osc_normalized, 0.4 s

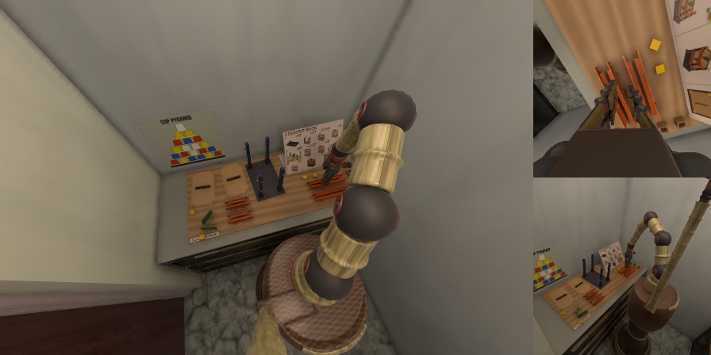R 477 -303 155, -1 1 -100, 94 -34 -1, 20. Base. Camera 45 169 1054, 51 -14 -85, -26 -96 0

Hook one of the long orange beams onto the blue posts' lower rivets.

[-0.104, -0.335, -0.333, -0.002, -0.009, 0.401, 0.69, 0.000, 0.000, 0.000]
